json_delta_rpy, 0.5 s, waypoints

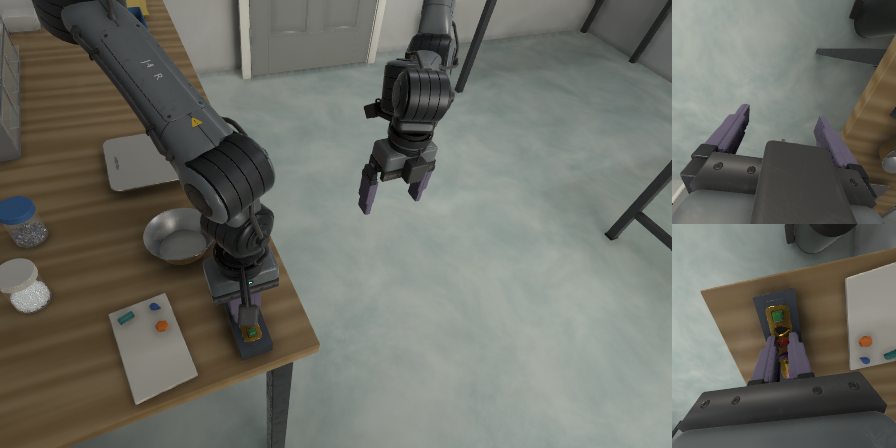R 536 -351 41, -1 0 -100, 0 -100 0, 17. L 459 -56 122, 0 0 -100, 0 -100 0, 94. Camera 889 -433 654, -57 36 -74, 42 90 12

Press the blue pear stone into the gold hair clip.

{"right": {"position": {"x": -1.9, "y": -4.1, "z": 8.4}, "rotation": {"roll": 0.1, "pitch": -0.2, "yaw": -1.0}, "grip": 0.30}, "left": {"position": {"x": 0.6, "y": 0.2, "z": 0.2}}}
